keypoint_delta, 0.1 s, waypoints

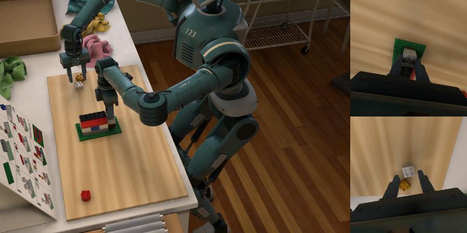R -371 1168 1578, 0 100 0, -89 0 -45, 47. L -214 1156 1343, 0 100 -1, 33 0 -94, 31. Base. Camera 2035, 2 66 75, 100 -3 0

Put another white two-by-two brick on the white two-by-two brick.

R499501500500501500500501500 L501514501495500513505500487 B501500500
